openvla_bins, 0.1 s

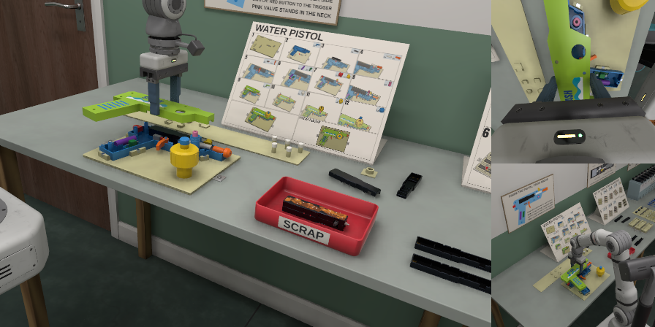R -184 -133 922, -8 89 44, -47 36 -81, 61. Base. Camera 397, 8 -89 -44

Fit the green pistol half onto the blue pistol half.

137 135 125 128 128 128 117 128 128 128
